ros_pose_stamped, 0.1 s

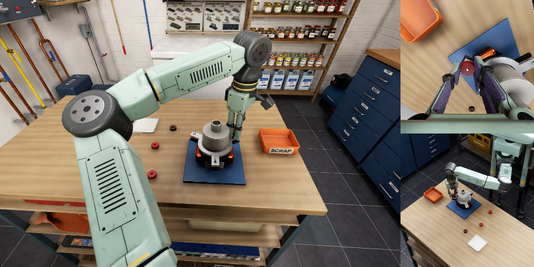R 654 -223 106, 0 0 -100, -68 74 0, 25. Base. Camera 239 -17 474, 75 -16 -65, -21 -98 0
pose: {position: {x: 0.6537, y: -0.2227, z: 0.1062}, orientation: {x: -0.363, y: 0.932, z: 0.001, w: 0.003}}
gripper: {position: 0.0254}
base: {forward: 0.0000, left: 0.0000, turn_left: 0.000}

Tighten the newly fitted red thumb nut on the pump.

pose: {position: {x: 0.6552, y: -0.2247, z: 0.1063}, orientation: {x: -0.105, y: 0.995, z: -0.001, w: 0.001}}
gripper: {position: 0.0167}
base: {forward: 0.0001, left: 0.0000, turn_left: 0.000}
